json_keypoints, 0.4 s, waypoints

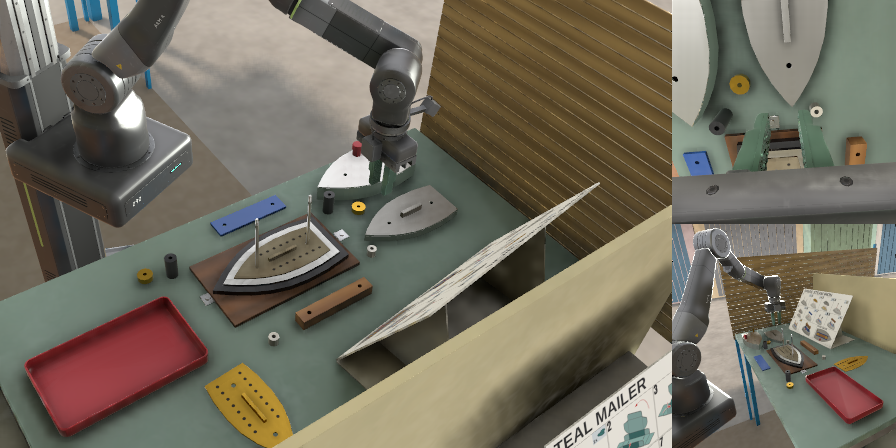R 634 83 128, 0 0 -100, 91 -42 0, 24. Base. Camera 1009 -903 1036, -30 65 -70, 87 48 7
{"arm": {"points": [633.5, 82.6, 247.7, 613.7, 92.1, 127.7, 654.1, 73.5, 127.8]}, "base": [0.0, 0.0, 0.000]}

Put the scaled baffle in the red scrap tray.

{"arm": {"points": [560.9, -34.2, 310.4, 541.0, -25.0, 190.3, 581.4, -43.4, 190.4]}}
